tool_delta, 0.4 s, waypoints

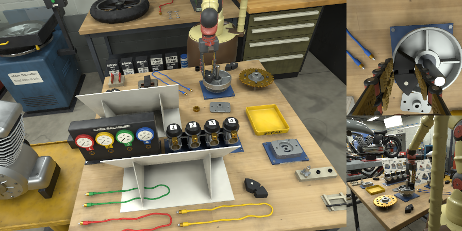R 134 681 1044, 1 100 0, 100 -1 7, 40. Base. Camera 810, -5 69 72, 100 8 0

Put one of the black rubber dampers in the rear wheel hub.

R500500510500500500491
